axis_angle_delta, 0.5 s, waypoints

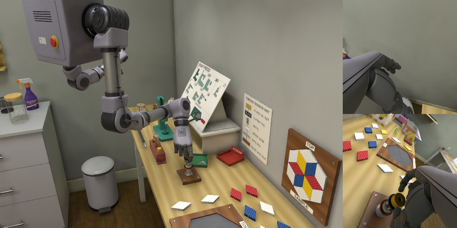R 219 -402 105, 0 0 -100, -73 -68 0, 20, tips 15 22 109, 23 71 110, 5 44 74, -11 40 66, -27 38 59. L 545 418 300, 38 6 -92, 2 -100 -5, 96, tips 15 12 123, 26 -105 124, 5 -106 125, -16 -106 122, -40 -102 103. Camera -637 -1060 779, 70 60 -40, 64 -77 -4

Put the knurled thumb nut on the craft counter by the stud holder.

right position: 0.1 0.0 0.0; rotation: -0.24 0.28 0.93 1.0; gripper: 1.3; thumb: 0.0 0.5 0.0; index: -0.1 -0.5 0.0; middle: 0.0 0.0 -0.1; ring: 0.0 0.0 0.0; little: 0.0 0.0 -0.1
left position: 0.0 0.0 0.0
